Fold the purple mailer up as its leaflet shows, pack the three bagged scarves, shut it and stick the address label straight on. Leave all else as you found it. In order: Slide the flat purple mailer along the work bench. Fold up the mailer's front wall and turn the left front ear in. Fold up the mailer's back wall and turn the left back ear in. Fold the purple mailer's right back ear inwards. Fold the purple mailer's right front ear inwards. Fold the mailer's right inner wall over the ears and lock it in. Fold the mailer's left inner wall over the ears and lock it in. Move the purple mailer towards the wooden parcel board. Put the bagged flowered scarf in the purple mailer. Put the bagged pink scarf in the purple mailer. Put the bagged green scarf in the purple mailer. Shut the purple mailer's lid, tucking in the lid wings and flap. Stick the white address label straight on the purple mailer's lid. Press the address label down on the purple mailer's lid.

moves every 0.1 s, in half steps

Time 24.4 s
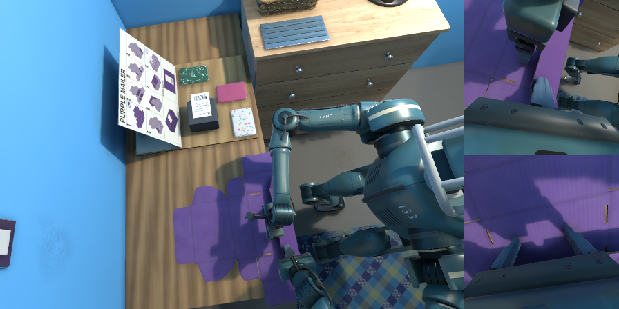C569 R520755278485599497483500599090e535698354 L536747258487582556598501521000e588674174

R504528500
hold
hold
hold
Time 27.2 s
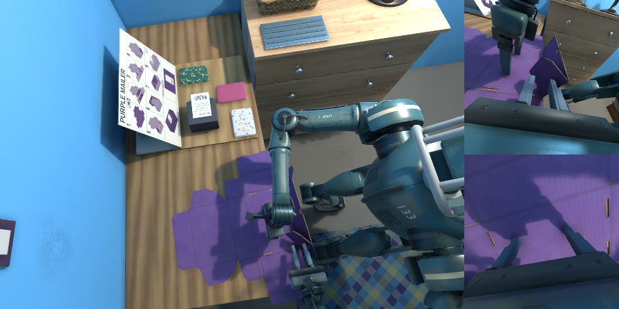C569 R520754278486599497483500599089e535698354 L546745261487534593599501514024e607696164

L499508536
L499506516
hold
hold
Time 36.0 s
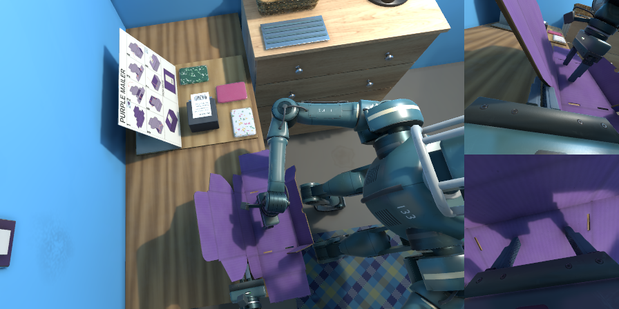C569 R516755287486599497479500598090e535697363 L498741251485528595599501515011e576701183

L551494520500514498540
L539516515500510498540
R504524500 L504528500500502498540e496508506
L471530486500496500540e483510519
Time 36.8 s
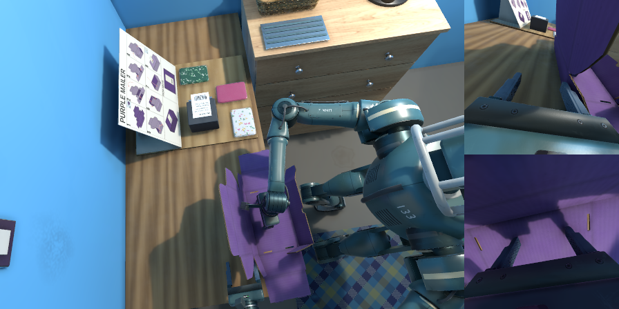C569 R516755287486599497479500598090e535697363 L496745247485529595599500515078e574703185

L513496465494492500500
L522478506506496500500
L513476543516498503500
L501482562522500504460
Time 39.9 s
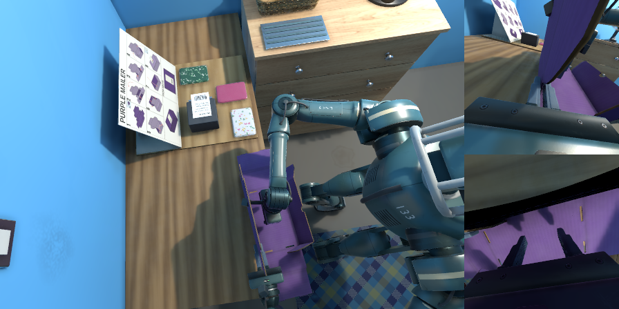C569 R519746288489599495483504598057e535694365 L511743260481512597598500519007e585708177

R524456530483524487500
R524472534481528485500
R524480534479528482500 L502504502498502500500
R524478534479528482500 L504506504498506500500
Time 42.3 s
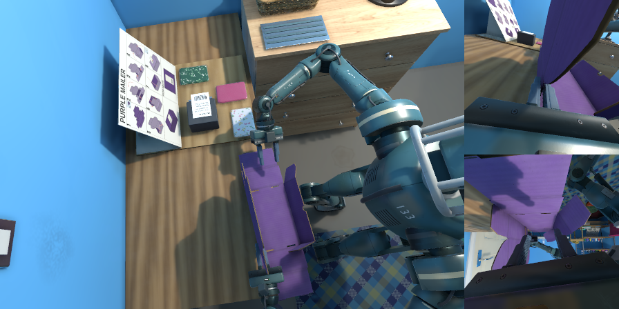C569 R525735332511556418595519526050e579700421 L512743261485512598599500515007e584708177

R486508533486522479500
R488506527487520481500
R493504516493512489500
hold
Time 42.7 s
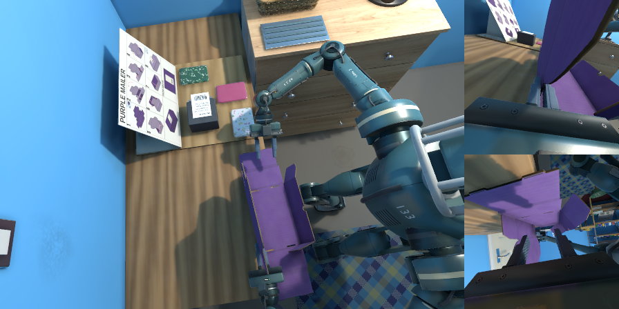C569 R522737337506547412599508511050e583699423 L512743261485512598599500515007e584708177

hold
R472506494498500498500
R441510486496502496500e452522474
R417514480496502494500
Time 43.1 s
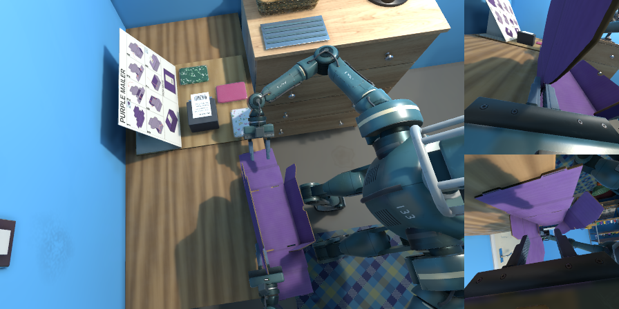C569 R514738335507545411599506510050e578702420 L513743261485512598599500515007e584708177

R405516477496502496500
R401518477496504494500
R400518474496504494500
R406516469494502496500
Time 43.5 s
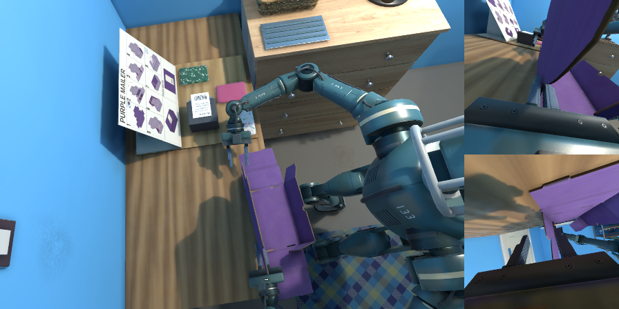C569 R493741330507542410600501509050e562709407 L513743261485512598599500515007e584708177

R423514458494500496500
R466508441494496498500
R511504431494490498500
R548502451492486499500
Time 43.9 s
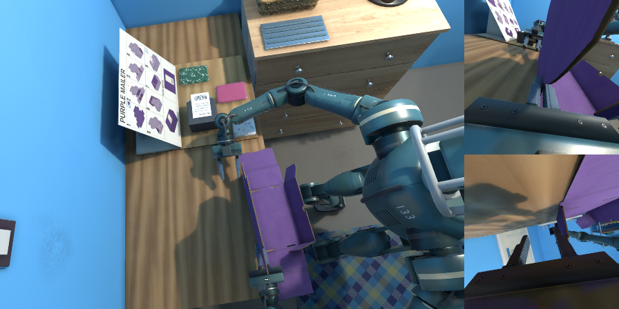C569 R489743318513537408599500514050e552713394 L513743261485512598599500515007e584708177

R566500475488484499500e520508522
R570500479484488497500
R561500462482494497478
R542500445478498496500
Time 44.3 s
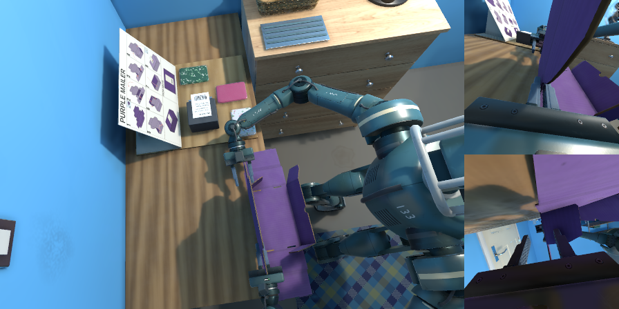C569 R502743312520526406598500521043e556716398 L513743261485512598599500515007e584707177

R523500436474500494500
R509498438478500494500
R502494448486500497500
R498496470
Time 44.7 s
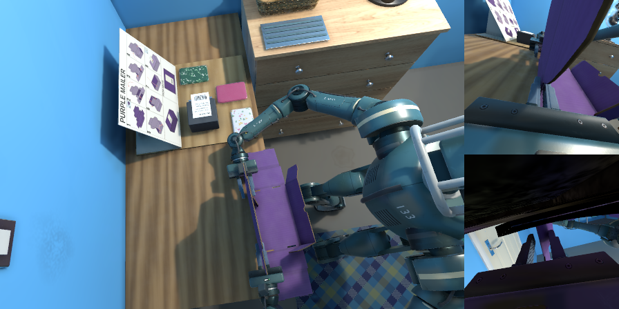C569 R504742300521513403598500521028e556723393 L513743261485512598599500515007e584707177

R499498490498502500500
R498500500
R498500500500500500472
R498502500500500500500
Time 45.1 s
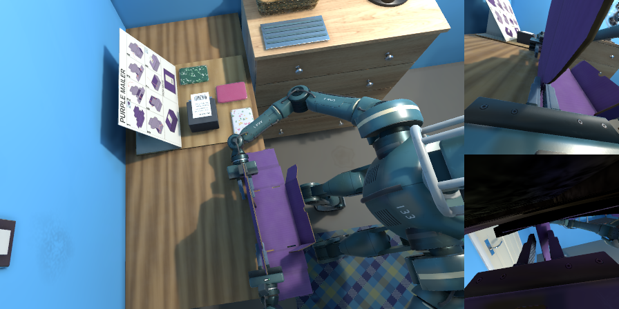C569 R504742300521512403598500521025e556723393 L513743261485512598599500515007e584707177

hold
hold
hold
hold
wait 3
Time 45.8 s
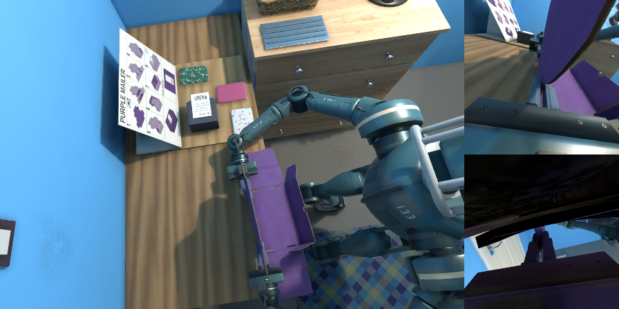C569 R504742300521512403598500521007e556723392 L513743261485512598599500515007e584708177

hold
R498500502500502500515
hold
hold
hold
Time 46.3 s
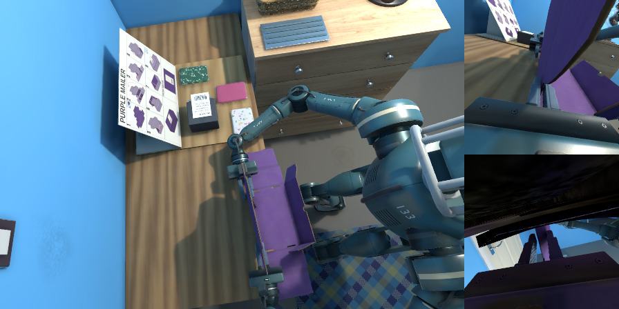C569 R504742300520512403598500521022e556723393 L513743261485512598599500515007e584708177

R500500502502500500500
R494498524510500501500
R488496551520500503540
R491494573526500506540
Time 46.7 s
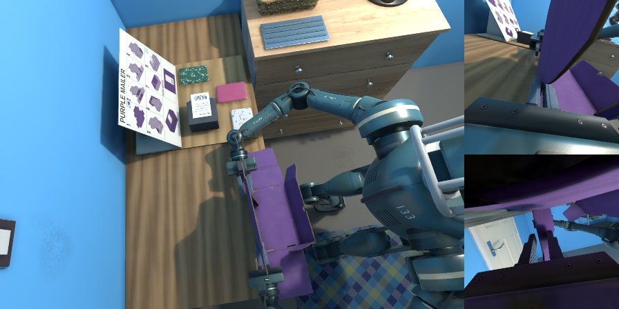C569 R503741305520519404598500521026e556720396 L512743261485512598599500515007e584707177

R504496585528500506540
R532502585520500503540
R560506579508500501533e559470569
R575508576502500500500e571470569
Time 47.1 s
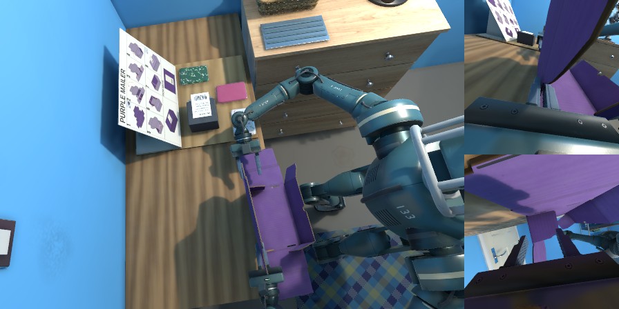C569 R507741321519533408598500520057e565712408 L513743261485512598599500515007e584708177

R577508574e572468561
R583510566502498500500
R592510555
R597510541502498500500
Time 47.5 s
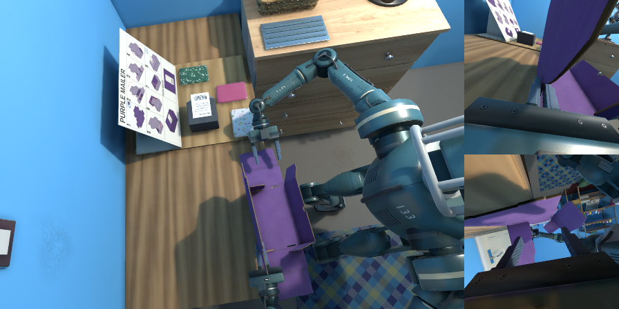C569 R527744337519535408598500520076e581704421 L513743261485512598599500515007e584707177

R602510530504498500500
R605510522
R605510520504500500500
R605512520504500500500
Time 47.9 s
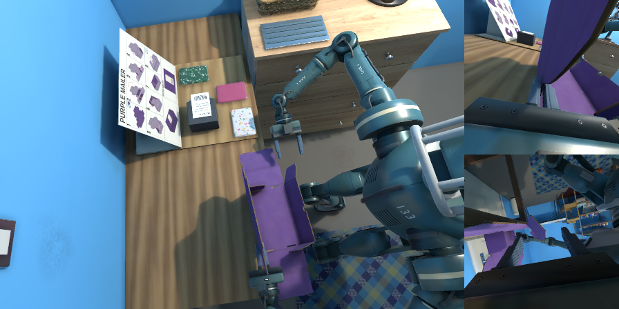C569 R550746342519537409598500520076e596691427 L513743261485512598599500515007e584708177

R599512513504498500500
R572512481
R538514447
R505514432
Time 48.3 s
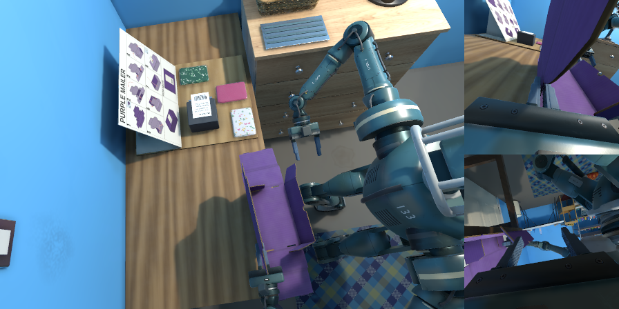C569 R565749339519539410598500521076e602684428 L513743261485512598599500515007e584708177

R478512440500500500500
R450508472
R427502505
R421494504
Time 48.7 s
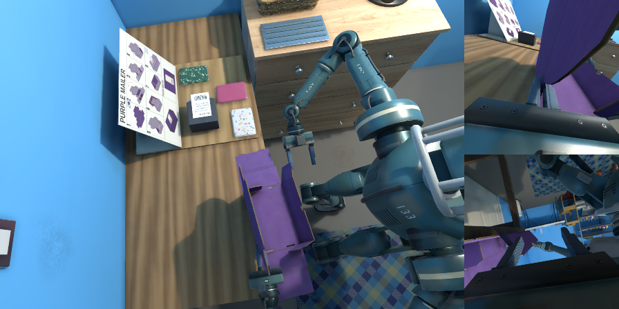C569 R557750332519539410598501521076e595693427 L512743260484512598599501516007e584707177

R427484487
R439478463
R454480442498498494500
R482484424494496494500e451540478
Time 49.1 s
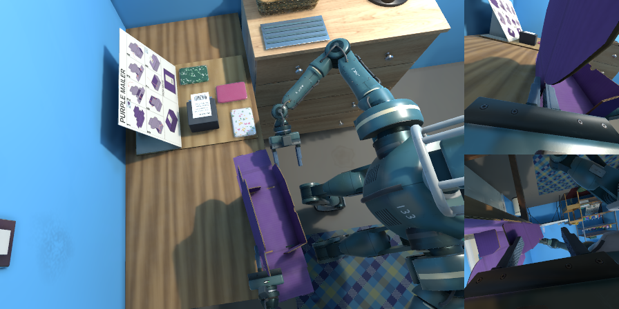C569 R544745329517539409598502519076e588700424 L512743260483512598599502517007e584707177

R500484420494498496460
R505490432496500498460
R498500444496500500460 L502504504
R487508453498498500464
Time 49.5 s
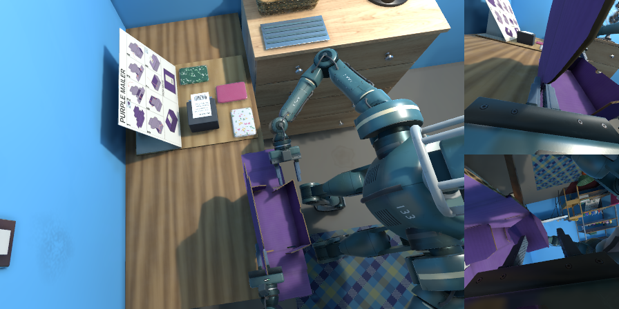C569 R544743312519534408598500520055e580707420 L513743261485512598599500515007e584707177

R479510462
R484508479500500500500
hold
hold
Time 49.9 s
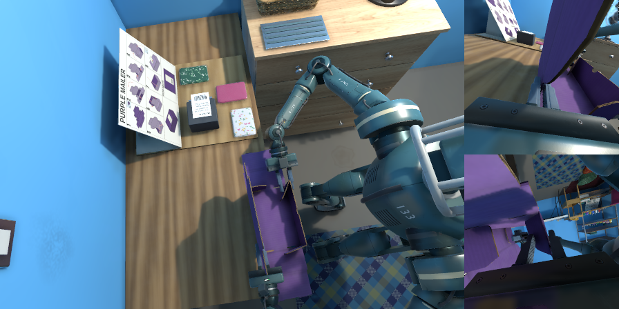C569 R541744307520534408598500521028e575711416 L513743261485512598599500515007e584707177

R500500500500500500490
R500500500500500500490
R500500500500500500490
R500500500500500500491
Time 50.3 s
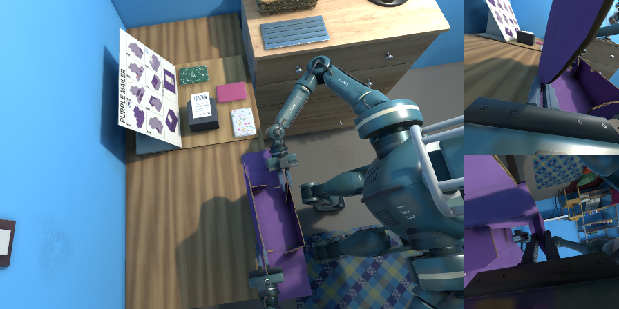C569 R541744307520534408598500521010e575711416 L512743261485512598599500515007e584707177

R498500500500500500495
R498500500500500500495
hold
hold
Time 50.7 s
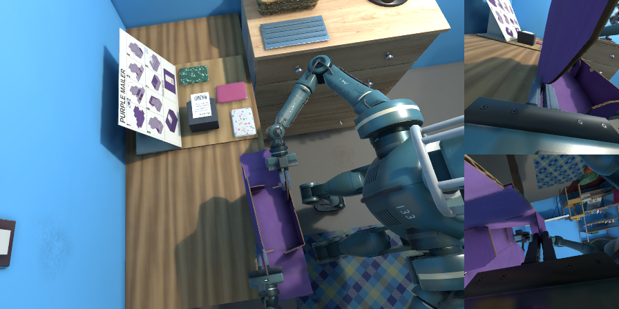C569 R540744308518534408598500519007e576710416 L512743261485512598599500516007e584707177

R504500496500498500500
R510500495500500500500 L504504504
R517500491500504500500 L506504504
R519500489500506500500
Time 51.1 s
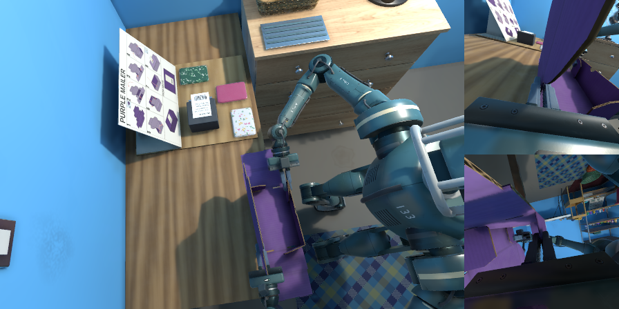C569 R542744307516534407599500517007e577710417 L513743261485512598599500515007e584707177

R519500487500504500500
hold
hold
hold
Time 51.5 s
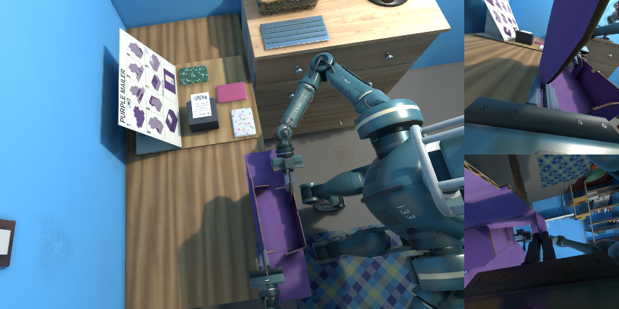C569 R544744306512534407599500513006e578709418 L513743261486512598599500514007e584707177

R501500492500496500516
R496500496
R493492519
R490482553
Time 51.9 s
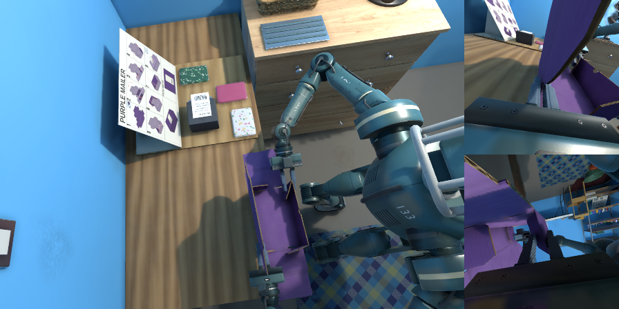C569 R543743309514534407599500515023e578709418 L513743261486512598599500514007e584707177

R494480578502502504497 L498504500500498496500
R500488586503506508500 L494504500501500492500
R513508589507512517500 L494504500501500490500
R524526588508516525500 L494504500501500490500
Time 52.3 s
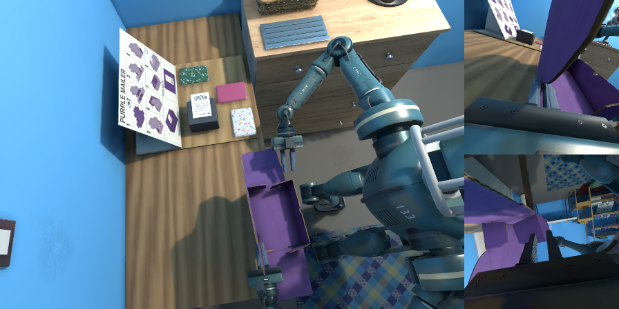C569 R544742327504538408599509508020e591697426 L512743261486512598599494514007e583707178

R526530578510516527500 L494504500501498490500
R523524562508514523500 L494504500501498490500
R513514535505508512503
L498504500498500498500
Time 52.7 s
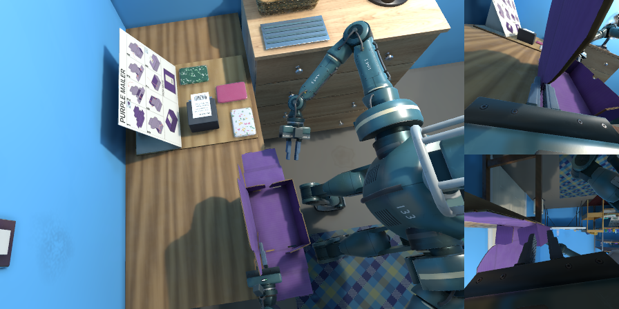C569 R548746338491542410598522500023e602683428 L512743261486511598598488515007e582707178

R500502500
hold
R500500500
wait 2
R495526518506508502500
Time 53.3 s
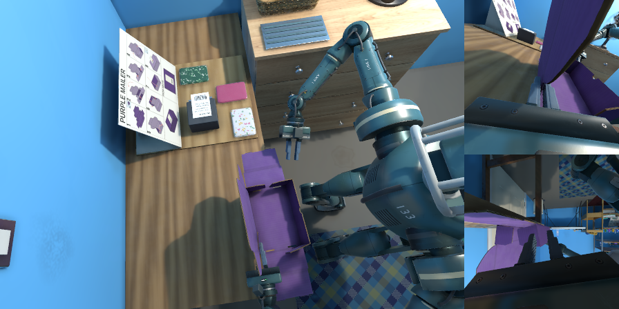C569 R548747338490543410598522500023e602683428 L512743261487511598598488515007e582707178

R491556535510514507500
R488578549513520509500
R482582551515522509500
R465564534514516505500
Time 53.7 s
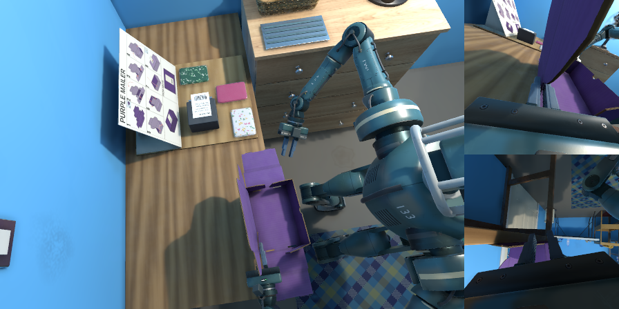C569 R544763348475550417595528488023e602684428 L512743261487511598598488515007e582707178

R447534512508508503507
R444496498504502502500
R456468495502498504540
R478448494505488510540
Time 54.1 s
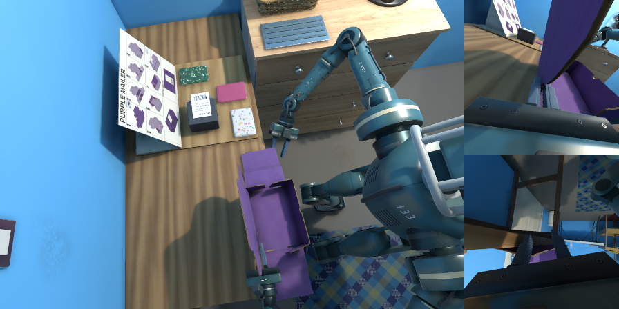C569 R534761348474552418594531489043e599689428 L511743261487511598598488515007e582707178

R496436496511480519540
R500436494512474523533
R497442490510472525500
R491446485510472525500
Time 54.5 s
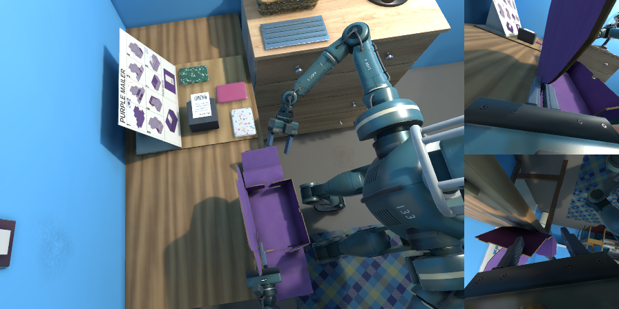C569 R534748347480555419588547510079e601684428 L511743261486511598598488515007e582707178

R487448483510472525500
R476454476510474525500
R466460471510474525500
R460466467510472525500
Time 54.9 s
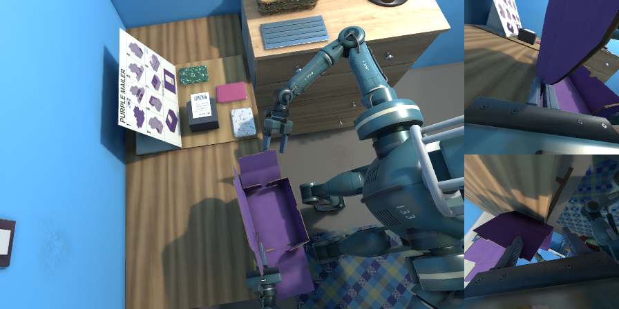C569 R528738341486558420574560531080e597688428 L511743261486511598598488516007e582707178

R460470465510472525500
R465476461508472523500e445540484
R471480460508474523500
R477482458510472525500
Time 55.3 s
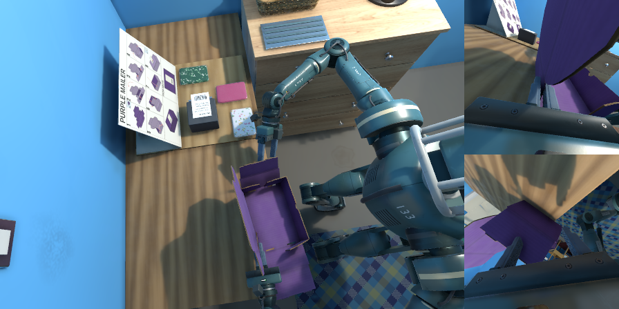C569 R521733333492562422554569549080e586697424 L511743261486511598598488516007e582707178

R481486458510472525500
R481492454508472525500
R484496451508472525500
R488500449508472525500
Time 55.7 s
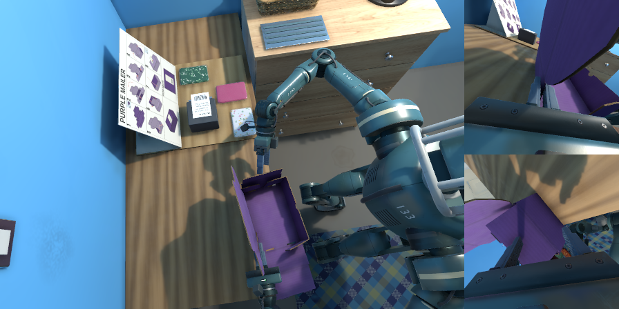C569 R518731323496566425528573563080e575703418 L511743261486511598598488515007e582707178

R488504451508474525500
R489508457508476525500 L506504502498502506500
R489510463510476527500 L508504503497502512500
R489514465510478529500 L508504503495502514500
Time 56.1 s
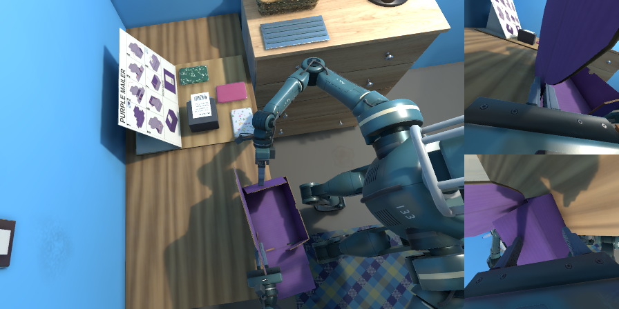C569 R516733316497570428505572570080e566706411 L512743261485512598599492515007e583707178

R488514467510478529497 L508504503495502512500
R490514471514482529500 L506504502497502508500
R490516477518486531495
R491518481520490530500
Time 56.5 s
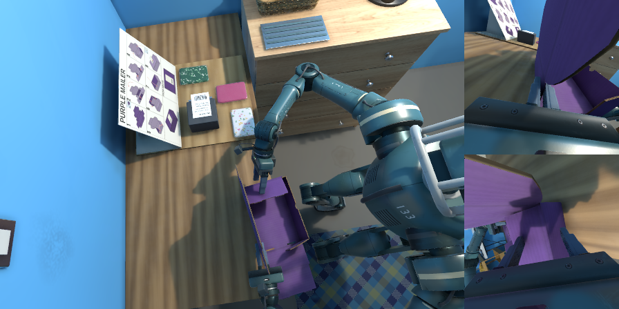C569 R513736309489576436477561576072e561708407 L512743261485512598599498516007e584708177

R493520485524494528494
R495520488526500526500
R495522492528506524500
R498524494531510520500
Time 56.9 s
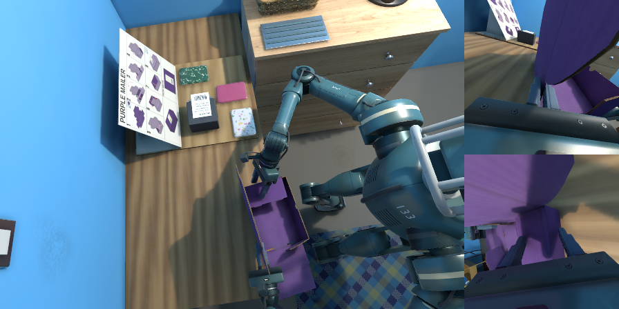C569 R512739307473583452468539586066e556707402 L512743261485512598599498515007e584708177

R500526496533512518490
R502526498533516518500
R502526502531518516470
R500526506529516514500
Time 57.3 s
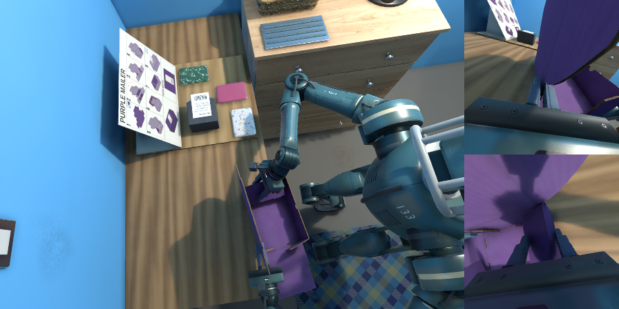C569 R512743307459587472473518595051e550707395 L513743261485512598599498515007e584708177

R501534510525514510500
R499540514522514506500
R499546518518514501490 L502504502
R499548518514512497490
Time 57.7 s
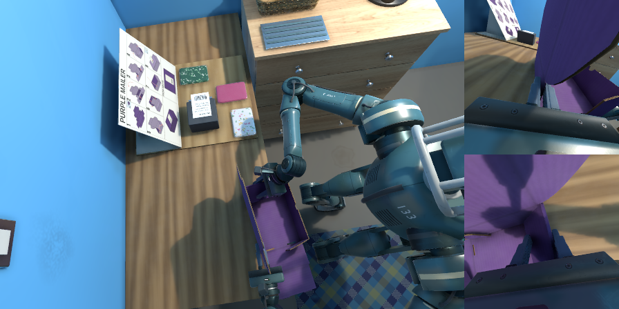C569 R512743308450585484477504597042e547707390 L513743261485512598599499516007e584708177

R499546518512510495490
R499546518510510495490
hold
hold
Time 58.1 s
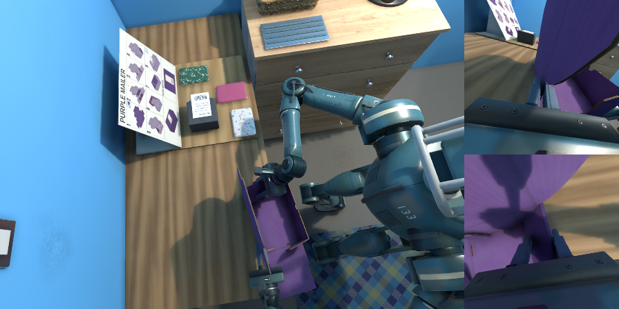C569 R512744308449585486478503597041e547707390 L513743261485512598599499516007e584708177

hold
hold
hold
hold
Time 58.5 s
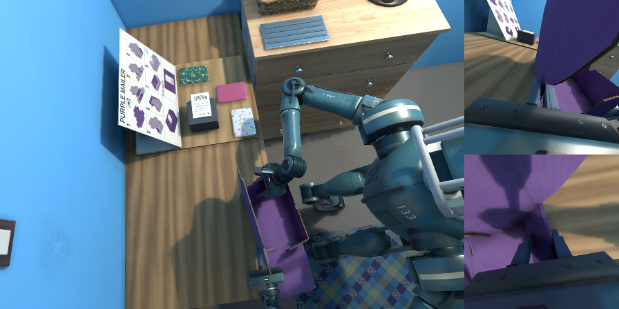C569 R512744308449585486479503598040e547707390 L513743261485512598599499516007e584708177

hold
hold
R501542514508506495490
hold
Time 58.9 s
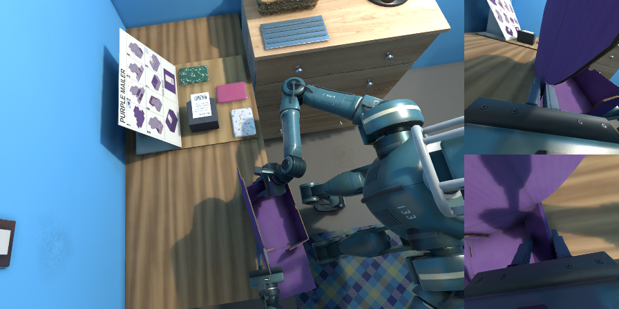C569 R512744308449585486479503598038e547707390 L513743261485512598599499516007e584708177

hold
R501540514508506495510
R501538512508506495508
hold
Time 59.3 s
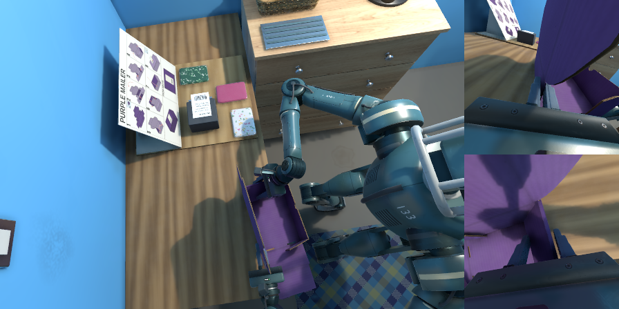C569 R512746308450585487480503598047e547708390 L513743261485512598599499516007e584708177

hold
hold
hold
R495528514508502497481
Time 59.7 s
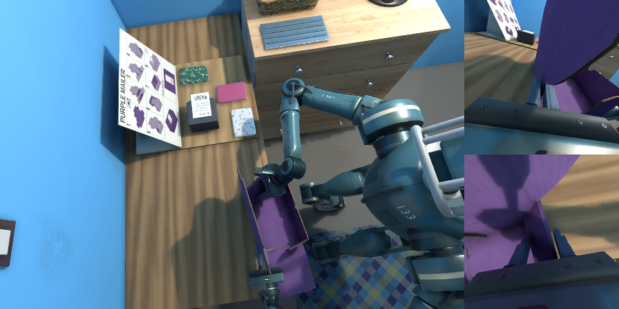C569 R512746308449585487480503598047e547708390 L513743261485512598599499516007e584708177

R485530513508496497500
R475528514506492496500
R467530514508492497500
R471530514508494499490
